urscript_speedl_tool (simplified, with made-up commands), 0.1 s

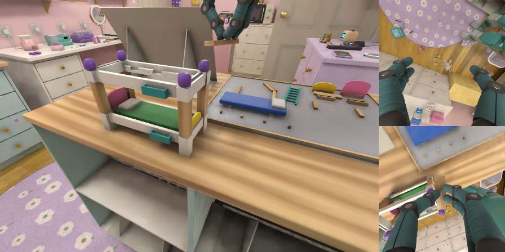R 68 30 349, 8 99 -15, 71 -16 -68, 4, tips 0 -12 146, 12 10 148, -12 10 147. L -409 -39 -232, 0 100 0, 100 0 -7, 112, tips 0 66 145, 12 -64 147, -12 -64 147. Base. Head -46 35. Camera 1058, 0 57 82, 100 0 0

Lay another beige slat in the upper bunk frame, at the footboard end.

right: speedl(in_tool([-0.172, -0.169, 0.024, -0.12, 0.11, -0.78]), a=5)
right: rq_move(255)
right: set_thumb([0.000, 0.000, 0.000])
right: set_index([0.000, 0.000, 0.000])
right: set_middle([0.000, 0.000, 0.000])
left: speedl(in_tool([0.000, 0.000, 0.000, 0.00, 0.00, 0.00]), a=5)
left: rq_move(27)
left: set_thumb([0.000, 0.000, 0.000])
left: set_index([0.000, 0.000, 0.000])
left: set_middle([0.000, 0.000, 0.000])
set_base([0.000, 0.000, 0.00])
set_head([0.00, 0.00])
